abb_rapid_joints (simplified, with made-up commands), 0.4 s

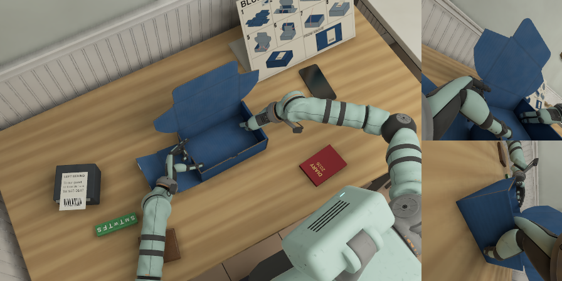R joints 61 52 -56 93 89 -47 -39, 594 -123 24, 49 -1 -87, 4 100 1, 8, tips 9 31 104, 17 48 104, 3 54 105. L joints 31 38 -25 95 107 -26 34, 567 96 81, 4 -99 -15, -100 -4 -1, 54, tips 11 6 104, 13 -85 105, 5 -37 62. Torso joints 196. Base. Camera 80 271 1323, 37 -18 -91, -47 -88 -2
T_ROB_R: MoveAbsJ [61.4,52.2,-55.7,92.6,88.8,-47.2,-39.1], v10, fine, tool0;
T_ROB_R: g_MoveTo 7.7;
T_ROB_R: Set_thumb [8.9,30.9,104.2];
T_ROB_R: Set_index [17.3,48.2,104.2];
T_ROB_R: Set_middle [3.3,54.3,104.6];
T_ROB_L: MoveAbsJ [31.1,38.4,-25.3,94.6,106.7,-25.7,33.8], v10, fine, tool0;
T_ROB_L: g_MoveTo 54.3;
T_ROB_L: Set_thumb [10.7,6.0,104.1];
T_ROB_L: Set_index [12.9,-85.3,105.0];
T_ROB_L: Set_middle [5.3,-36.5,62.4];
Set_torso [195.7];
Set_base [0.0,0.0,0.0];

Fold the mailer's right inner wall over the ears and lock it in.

T_ROB_R: MoveAbsJ [68.2,47.6,-57.5,77.7,114.2,-63.2,-42.9], v150, fine, tool0;
T_ROB_R: g_MoveTo 0.0;
T_ROB_R: Set_thumb [13.5,38.1,102.0];
T_ROB_R: Set_index [17.3,44.2,103.0];
T_ROB_R: Set_middle [3.3,55.1,104.5];
T_ROB_L: MoveAbsJ [37.2,51.3,-29.7,100.8,98.3,-25.5,51.4], v150, fine, tool0;
T_ROB_L: g_MoveTo 54.6;
T_ROB_L: Set_thumb [12.0,6.3,104.1];
T_ROB_L: Set_index [12.9,-85.4,104.9];
T_ROB_L: Set_middle [5.3,-36.5,62.5];
Set_base [-0.1,0.0,0.0];
